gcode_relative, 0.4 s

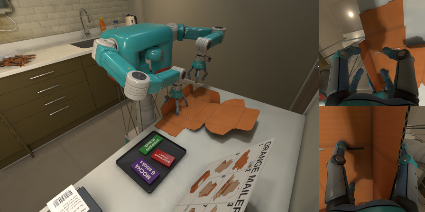R 333 -48 814, -5 0 -100, -73 68 4, 126, tips 0 -75 122, 73 0 123, 0 74 123, -75 0 122. L 344 160 923, -8 1 -100, 84 54 -6, 66, tips 0 40 123, 40 0 123, 0 -39 123, -40 0 123. Base. Camera 795 -690 1377, -55 60 -58, 75 66 -3

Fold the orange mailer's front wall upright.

T1 G91 G1 X-21.9 Y-2.9 Z0.2 A0.1 B-0.4 C-0.9 S118.6
T1 M100 (thumb) 0.0 1.5 0.0
T1 M100 (ring) 1.9 0.0 1.0
T2 G91 G1 X-46.7 Y57.2 Z-5.9 A-0.7 B2.3 C-7.4 S66.4
